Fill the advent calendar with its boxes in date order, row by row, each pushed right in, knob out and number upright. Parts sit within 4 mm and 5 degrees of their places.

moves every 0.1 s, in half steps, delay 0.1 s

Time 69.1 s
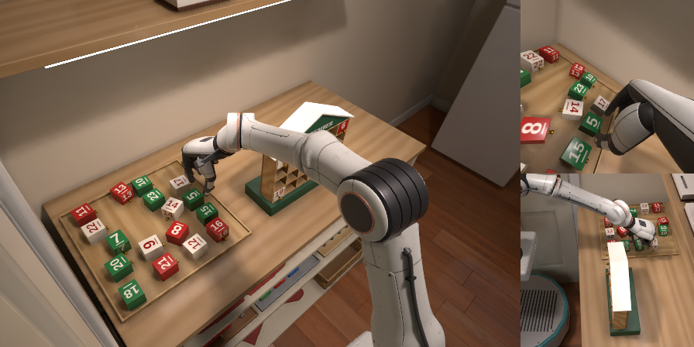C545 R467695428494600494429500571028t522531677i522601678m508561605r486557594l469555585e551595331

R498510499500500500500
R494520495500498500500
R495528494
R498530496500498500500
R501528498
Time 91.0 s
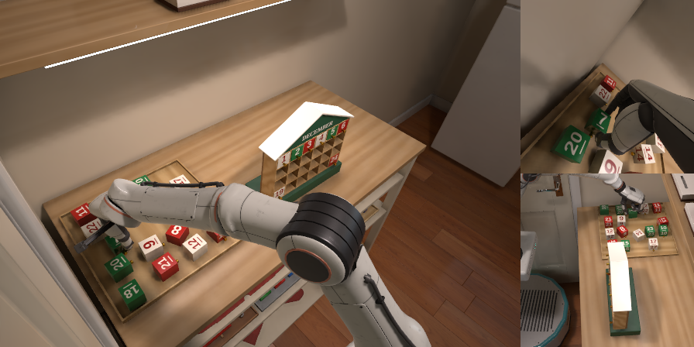C545 R419704385506600506428500570027t522533677i522602678m509562606r486557594l469556585e528600317

Rt501519496i502481496m500499495r500500496l501501496
R503492500t502525494i503476494r500500496
R503478500m500500495r500500496l501501496
R503460500t502525493i503475494m500500495r500500496l501501497
R504450501m500500496r500500496l501501497
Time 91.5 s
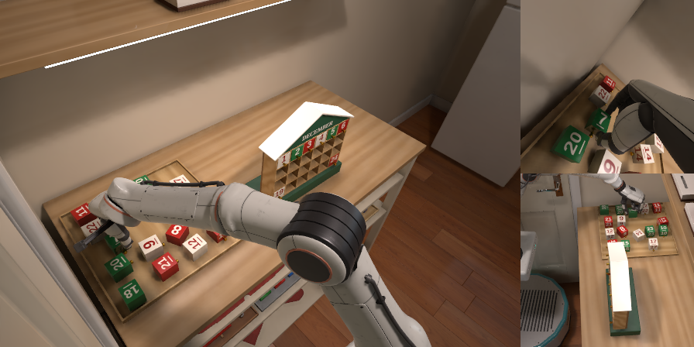C545 R419701385506600507428500570024t522535676i522600677m509562599r486557588l470557579e529599316

R508452509500498500500m500500496r500501496l500501497
R522472531500494500500t502524494m500500496r500501496l500500497
R532492554500492500500m500500496r499501496l500501497
R538506563500492500500m500501496r499501497l500501497
R535514556499492502500
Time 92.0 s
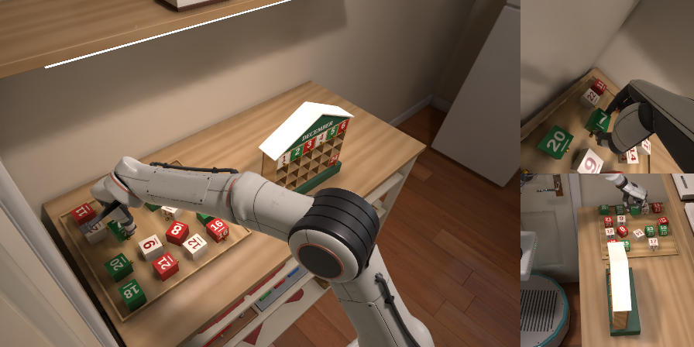C545 R424694393506600507425499567024t522536676i522600678m509562592r486558582l470558574e533598319

R522528534499494502500m500502498r500502498l500501498
R509538512
R503538500
R503530500r499502499
R503514500
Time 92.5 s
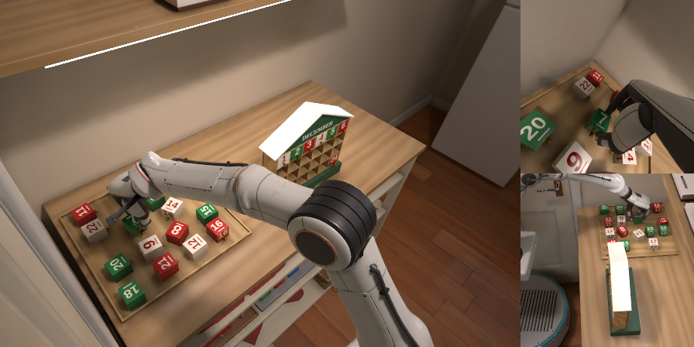C545 R427703399505600506423500564025t522536676i522600678m509564589r486560580l469560572e532600323

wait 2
Rt502523494i503476494
Rt501511498i501488498
Rt500499500i500500501
Ri500501500
Rt500499500i500501500
Rt500499500i500502500
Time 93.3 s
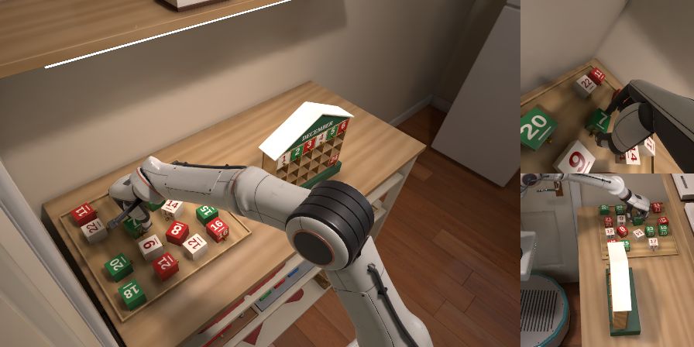C545 R427704400505600507423499564028t522533677i521603678m509564589r485561579l469560572e532600323

Rt500497500i500503500
Rt500493500i500505500m500499506r500499502l500499502
Rt500494500i500503500m500498510r500497509l501497507
Rt500497500i500500499m500498511r501498506l501495507
Ri500499500m500500508r501496506l501498507
R503486500m500500506r500497505l500501504
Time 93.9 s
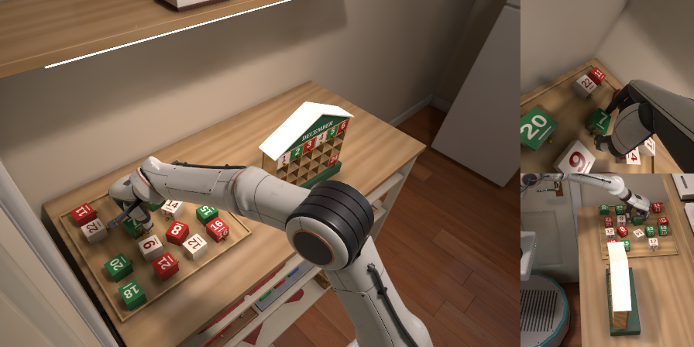C545 R427704400505600507423500564035t522527676i521606678m509561601r486558586l469555579e532600323

R503470500l501501504
R503464500499508502500r500500503
R503472500494524505500r500501502
R504484498490542510500r500501502l500499501
R507488498489554512500r500501502
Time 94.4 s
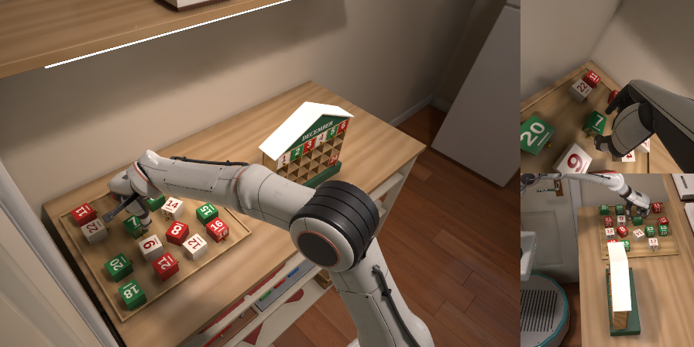C545 R427698399503600503432500573035t522527676i521606678m509561605r486556592l470556584e533598321

R506492495489562514500
R506494495492564517500
R509496492494566518500
R508496489497568520500
R508498489500570523500
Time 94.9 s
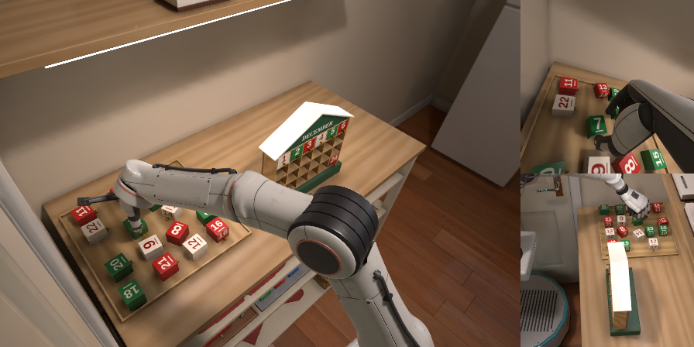C545 R428696397486599498484500599035t522527676i521606678m509561605r486557594l469555584e532598317

R511502486504570525500
R512506484508570526500
R512508484511568528500
R510512483513564530500
R510520487510548523500
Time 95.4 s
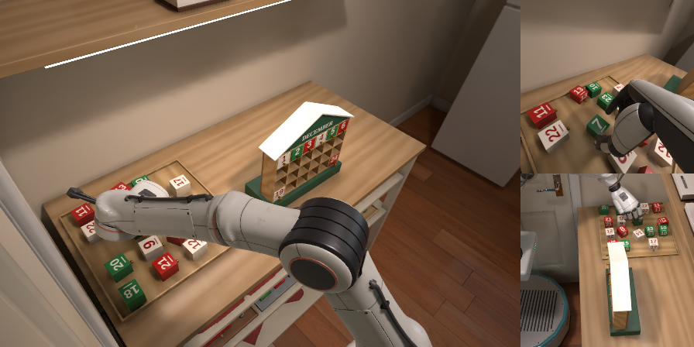C545 R429697395465591520547499588035t522527676i521606678m509561605r486557594l469555584e527599312

R506526492508530516500
R505530496504516508500
R504530498
R503516500
R503504500
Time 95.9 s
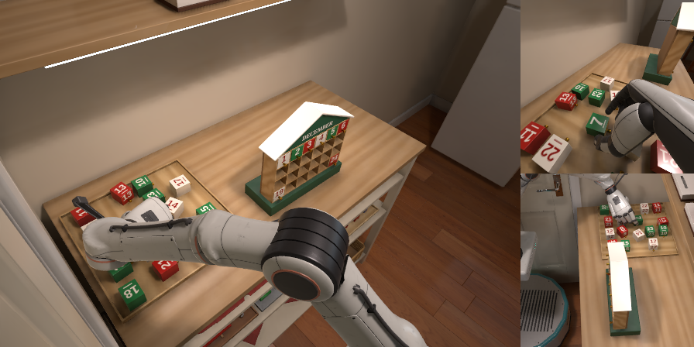C545 R429704394461586532564500577035t522527676i521606678m509561605r486557594l469555584e522603312

hold
hold
Rt500503500i500496500
Rt500505500i500495500
Ri500495500
Rt500504500i500495500
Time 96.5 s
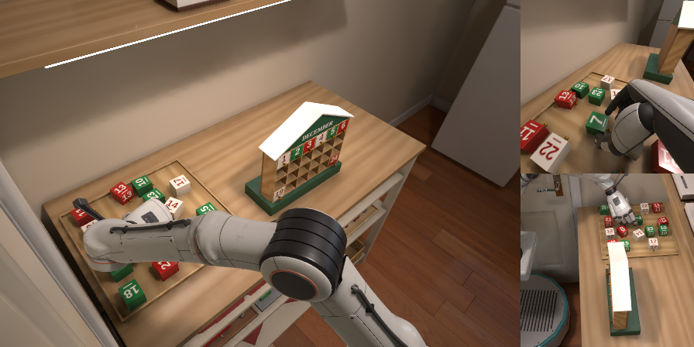C545 R429704394461587532564500577029t522531677i522602678m509561605r486557594l469555584e522603312

Rt500504500i500495500
Ri500494500
Rt500504500i500494500
Rt500499500i500499500
Rt500510498i501490497m500500498r500501498l501500499
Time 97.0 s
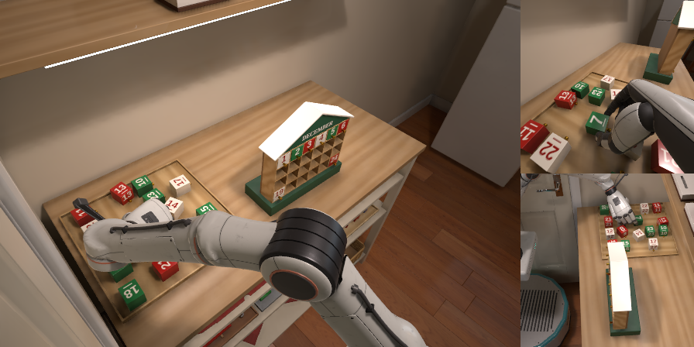C545 R429704394461587532564500577023t522534677i522597679m509561605r486557594l469555584e522603312

Rt501520495i502481494m500500496r500500496l501501496
R503496500t502526493i503475492m500500495r500500496
R503480500t502526493m500500495r500500496l501501496
R507464500499500502500m500500495r500500496l501501497
R529452502m500500496r500500496l501501497
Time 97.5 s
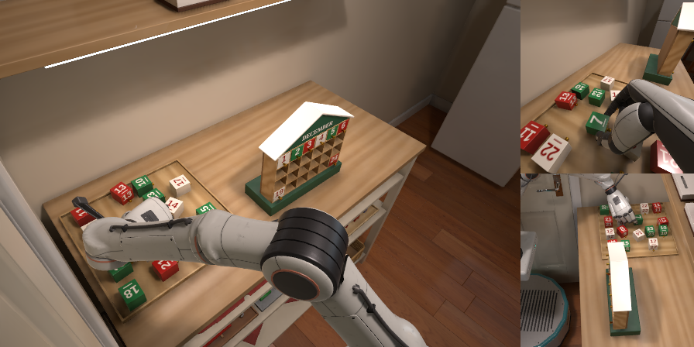C545 R430701394461586532564500577021t521536676i521595677m509562598r486557588l470557579e524601312

R558448506496498502500m500500496r499501496l500501497
R591444508494500501500m500500496r499501496l500501497
R614448511494504498500m500500496r500501496l500501497
R624456508494506495500m500501496r500501496l500501497
R625466506494506495500
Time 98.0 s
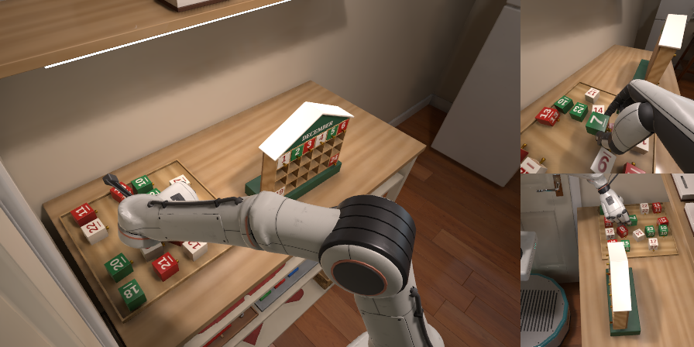C545 R454687396462588528565504576021t521536676i521595677m509562591r486558582l469559574e545589307

R626472505494508495500i504476493m500502498r499502498l500501498
R632472504495508494500
R633472502495508494500
R633474502496508495500r500502499
R633476502498508496500
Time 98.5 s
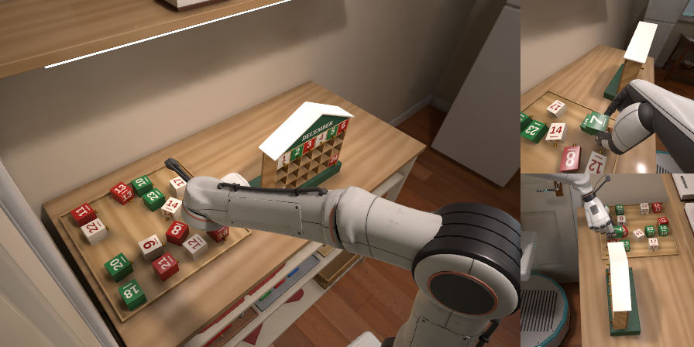C545 R488680396465590526569505572022t521536676i522595678m509564589r486560580l469560572e569582297

R632476504500508497500
R628478506500510497500
R630478510502510497500
R625476523507510498500
R615476536510510500500
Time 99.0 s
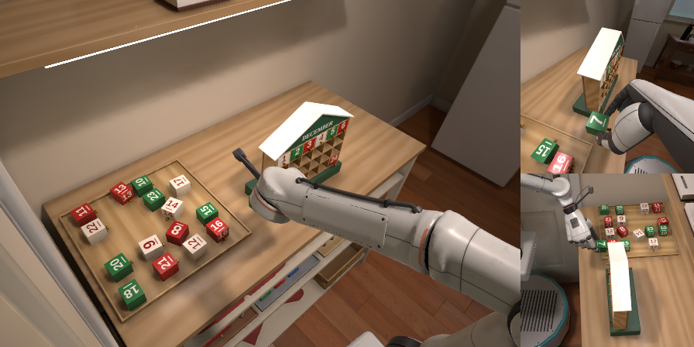C545 R523674399467590530574504567022t521536676i522595678m509564589r486561579l469560572e587583280

R592478551512508501500
R567482558514504501500
R536488549512502501500
R512494531508500503500
R501496516506500502500
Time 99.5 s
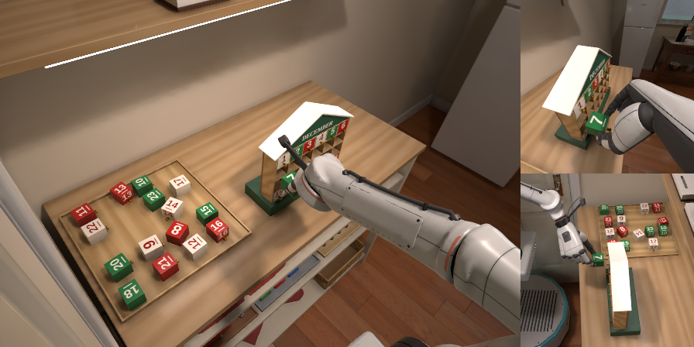C545 R537670410465585538575501566022t521536676i522595678m509564589r486561579l469560572e586584275

hold
hold
hold
hold
hold
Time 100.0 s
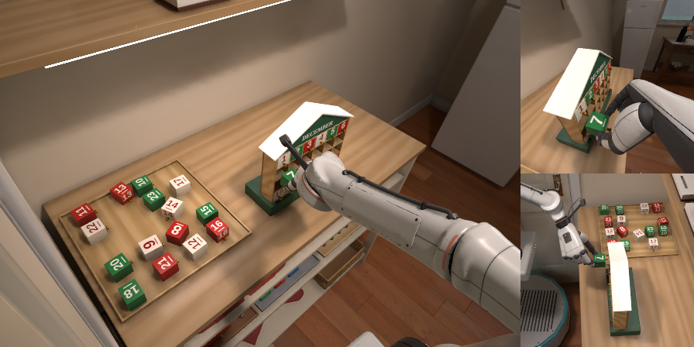C545 R537670411465585540575500566022t521536676i522595678m509564589r486561579l469560572e586584275

R499500502
hold
R499500502
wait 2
R499498502
R493496510497502500500
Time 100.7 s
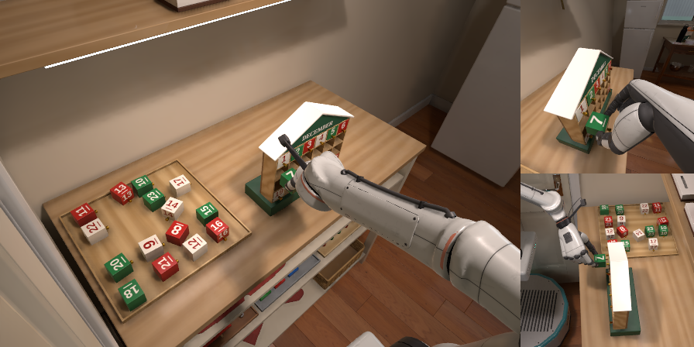C545 R537670412465585540575500566022t521536676i522595678m509564589r486561579l469560572e585584276

R486494515493502500500t503526493
R485496516
R488500513
R493500510500502500500
R494502508502504501500
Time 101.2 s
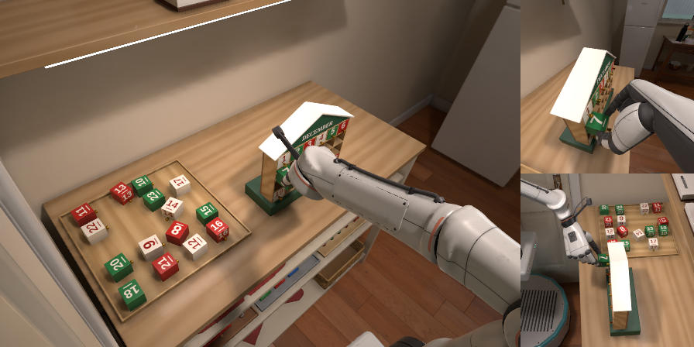C545 R534670415466586537576502565022t521536676i522595678m509564589r486561579l469560572e582583281

R495502506
hold
hold
hold
R493504510500502500500
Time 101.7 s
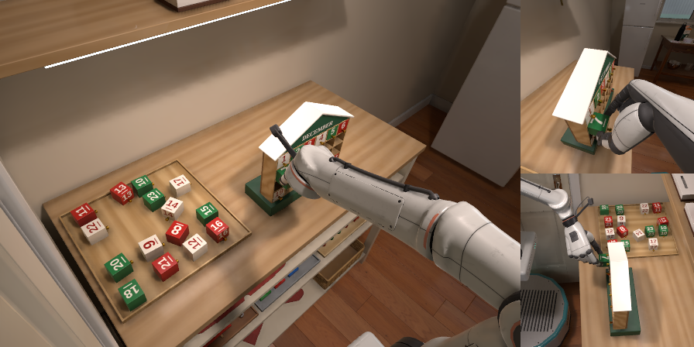C545 R533670415466586538577502564022t521536676i522595678m509564589r486561579l469560572e582582282

R486504515500504500500
R488504513t505525493
hold
hold
hold
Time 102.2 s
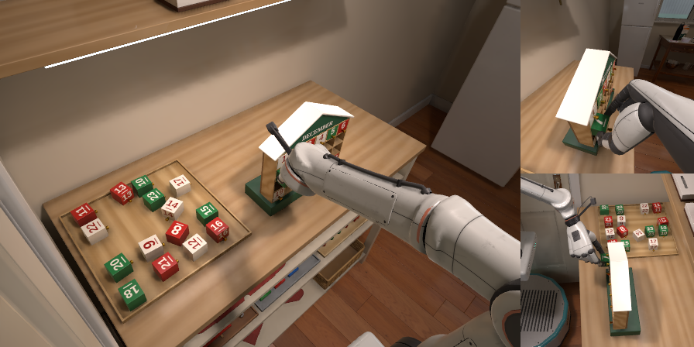C545 R532670417467586539578502563022t520536676i522595678m509564589r486561579l469560572e581582284

R494504508
R492504511
R490504513
R490506513t506525493
hold
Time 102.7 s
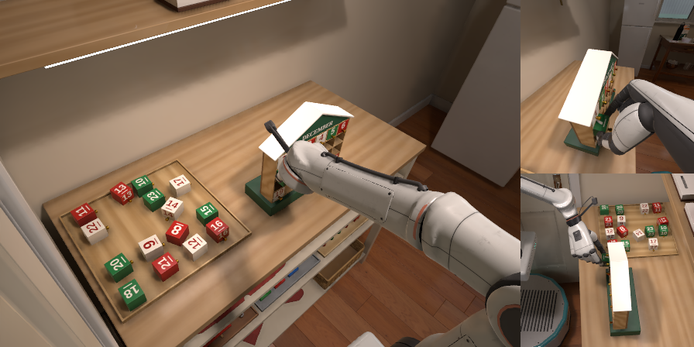C545 R531670418467586539578502563022t520536676i522595677m509564589r486561579l469560572e580582286

R495504506
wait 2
R499502502t503513497i501488497
R500500500t499500500i500499500
R501500498t500499500i500501500
R505500494t500499500i500501500
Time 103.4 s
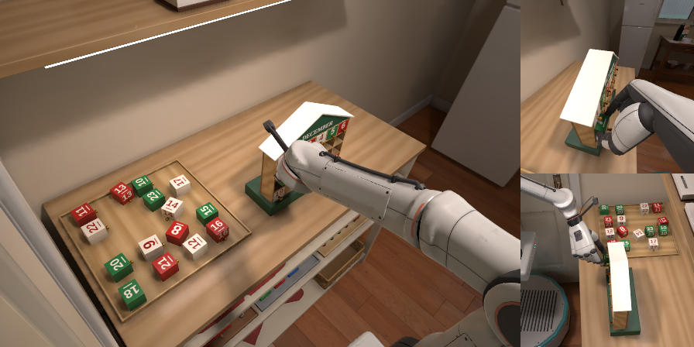C545 R531670419467586539578502563024t520534676i521596678m509564589r486561579l469560572e580582286

R515500484496504505500t500498500i500501500
R524500475494510508500t500498500i500502500
R530498470490514510500t500491500i500510500m500499506r500498505l501498504
R527494470488518513500i500511500m500499508l500498504
R520482477479530522500m500500508r500498510l501497508
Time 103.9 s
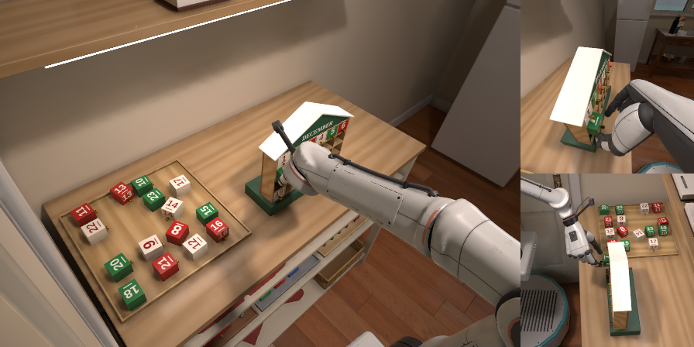C545 R535670413464586537582510556034t521528676i521604678m509563593r486560582l469558574e583583280

R505470486473540530500m499500508r500498507l500499505
R496464492465546536500m499499507r500500505l500500504
R493460492463552540500m500499506r500500503l500500502
R494456491462554541500r500500503l501500502
R493456490462554544500l501500502
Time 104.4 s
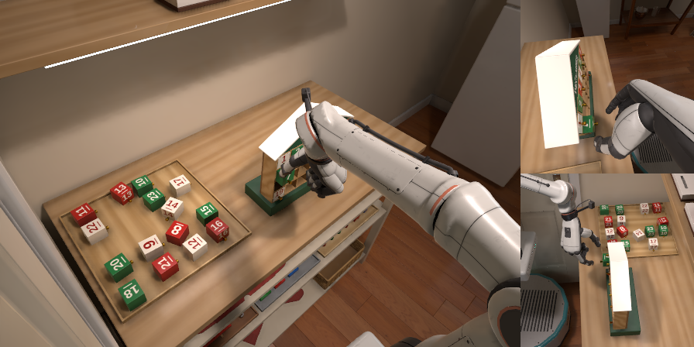C545 R535661409452582533588546512039t521524676i521609678m509562605r486558591l469557582e578582287

R493460490463552542500r500499502l501500502
R494466491467546538500l500499502
R494474498473536530500l500499501
R491486508482524521500
R482506527490512510500
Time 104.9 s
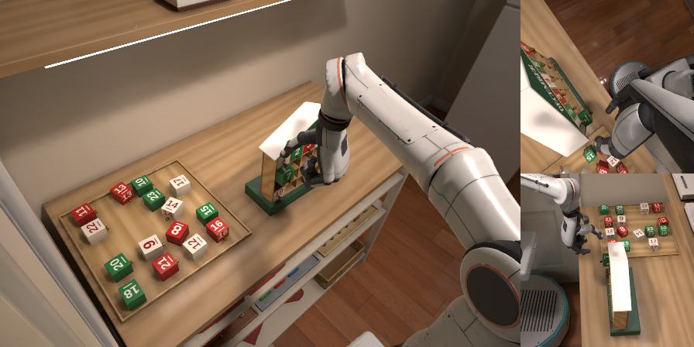C545 R533651407441573534562568462039t521524676i521609678m509562605r486557594l469556584e575582295

R478518543
R479522542
R484516531502500501500
R492508514
hold
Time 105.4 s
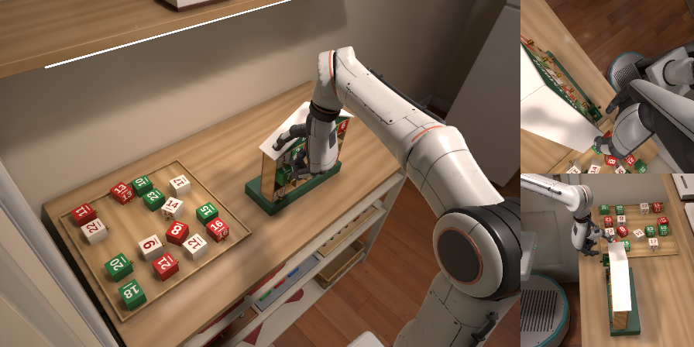C545 R528656417440573534559569458039t521524676i521609678m509562605r486557594l469556584e572583305

hold
hold
hold
R501498498
R502496497
hold
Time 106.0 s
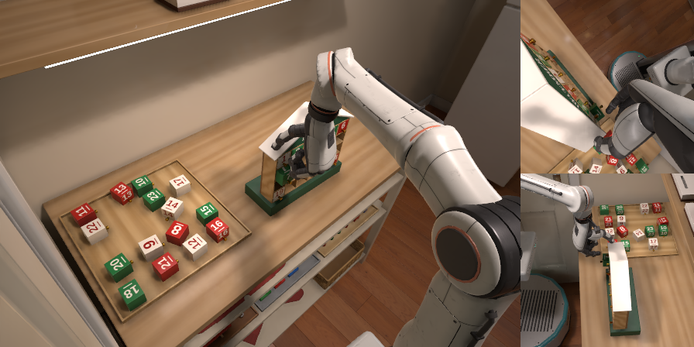C545 R528656417440572534559569458039t521524676i521609678m509562605r486557594l469556584e573583304

hold
hold
R501518508502502504500
R501534516504504508500
R505538514506504512500
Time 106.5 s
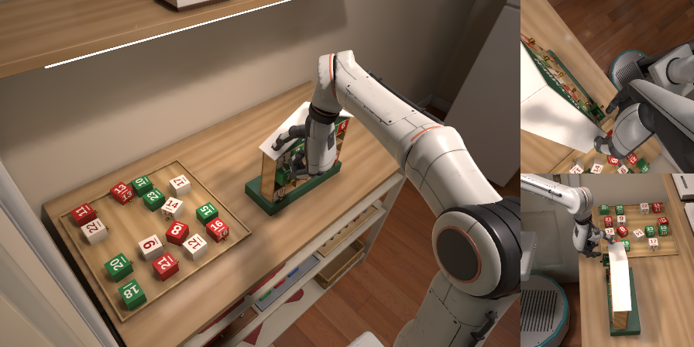C545 R528659418438570536556571458042t519522676i521609678m509562605r486557594l469556584e573583305

R510534507509502512500t503502501
R508530506516496515500t506506501
R500526507522492517500t509511501
R496520509526492519500t510515500
R493516512527492520500t510518500
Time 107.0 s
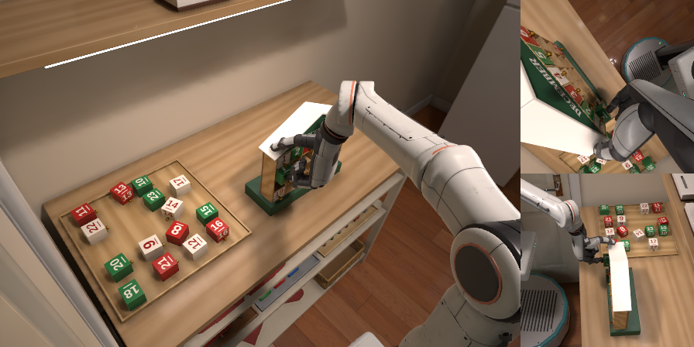C545 R528663420426552544545586475053t517513677i520614678m509562605r486557594l469556584e575582296

R492516514527492520500t510520500i502493501
R495514514524494518500t509521499i502492500
R495516514518496516500t509521498i503492500
R497514510512498511500t508521498
R497510510t508523498i503493500
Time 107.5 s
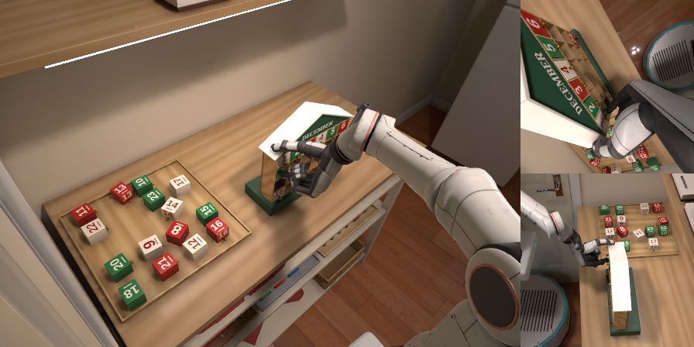C545 R527663421418533547534594494048t522517677i520610678m509562605r486557594l469556584e576582290

R497508510500502503500t507524497
R498502503492504497500t506526497
R501492496484506488500t506527497
R504472481484504485500t505527496
R504456471488502486500i499501500
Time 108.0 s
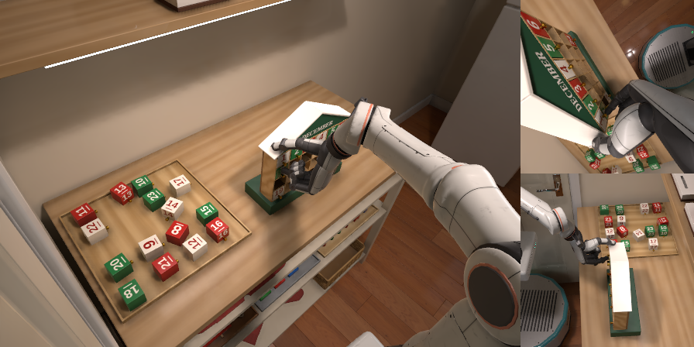C545 R526660420422542546540590485034t524527677i523604678m509562605r486557594l469556584e576582290

R505466476i499504500
R502488491t500506498
Rt496489502i499503500
Rt495484503
Rt496484503
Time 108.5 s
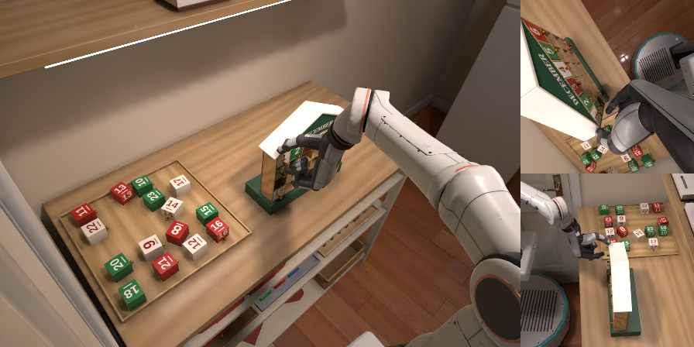C545 R527656417424546545543588483030t524534675i521608678m509562605r486557594l469556584e577582288

Rt498490501
hold
R498500499
hold
hold
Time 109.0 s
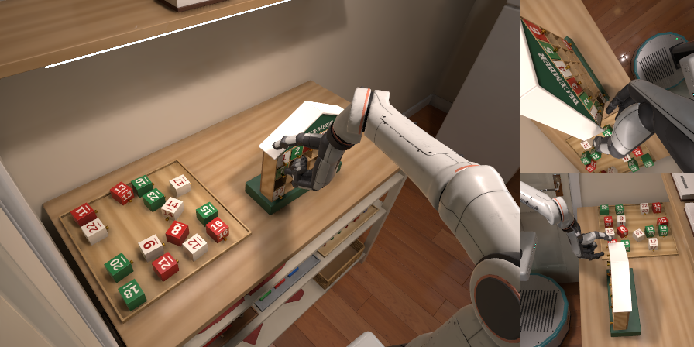C545 R527656417424546545543589483039t522524676i521609678m509562605r486557594l469556584e577582288

hold
R509492484t499506500i500495500
R517484470501498498500
R515486466508488493500t500501500i500499500
R507494470512474487500t501507499i501494499m500500499r500500499l501500499
R488502469520456480500t500501500i500498500m499500500r499500500l501500500
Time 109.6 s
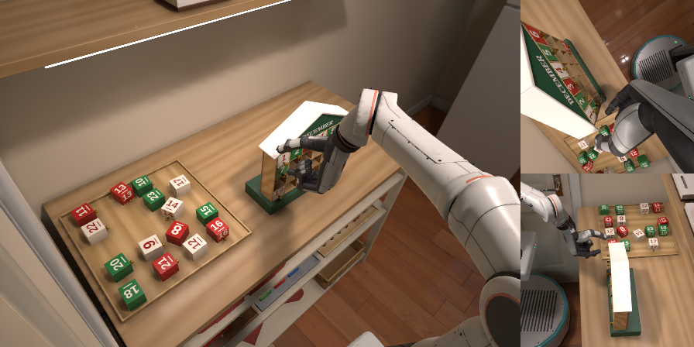C545 R529654411423547542547588489033t521529676i521605678m509562605r486557594l469556584e578582281

R468508463525442476500t501508499i501492499m500500499r500500498l501500499
R448512459530434477500t500498501i499501501m500500501r500500501l500500501
R438514459528432479500r500500501
R431514458527430480500
R424516458528430483500
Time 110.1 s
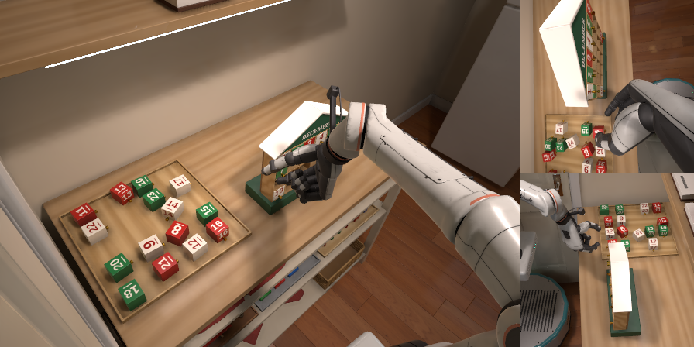C545 R517657399419558508556573540029t522531677i521603678m509562605r486557594l470556584e581583277

R419518462528428486500
R418520466527428490500
R415524477528428493500
R415526487528430493500
R414532498529428494500
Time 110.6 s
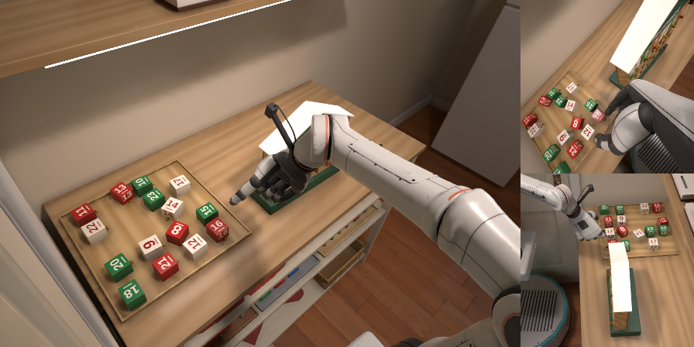C545 R496664389434570473520551584030t521530677i521603679m509562605r486557594l470556585e579582286

R416536509528428496500
R419542522528428499500
R421546529529428502500
R426550532529430504500
R432552534531432506500
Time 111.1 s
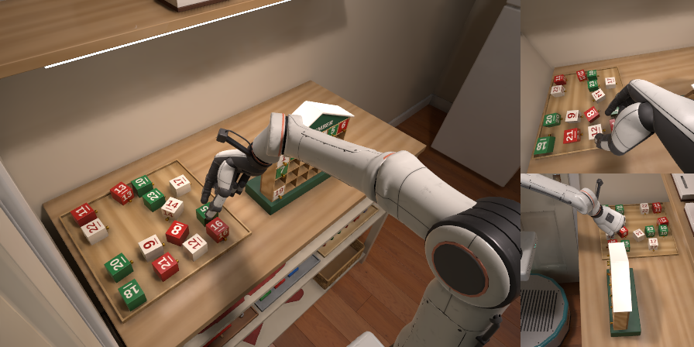C545 R475676392464583456459528587030t521530677i521603679m509562605r486557594l470556585e565584310

R435554534531432508500
R438556529530432510500
R449552522527440510500
R462544514523448512500
R478530509517462510500
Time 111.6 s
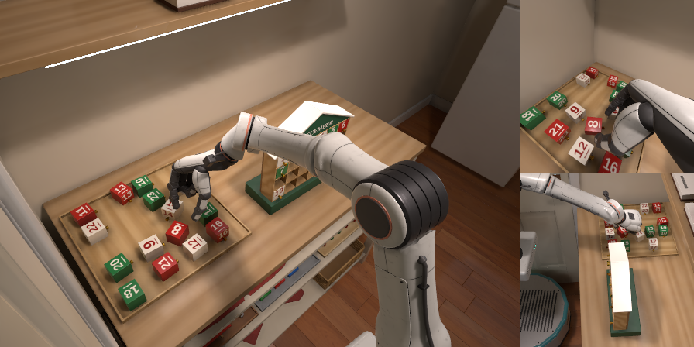C545 R460691400486592464413506549030t521530677i521603679m509562605r486557594l470556585e551594330

R492518504510478507500
hold
hold
hold
hold
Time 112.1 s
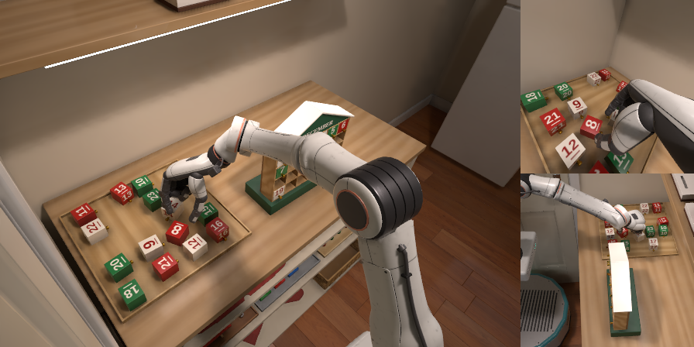C545 R458695401488594468407500536030t521530677i521603679m509562605r486557594l470556585e550596333

hold
R504498501
hold
hold
hold
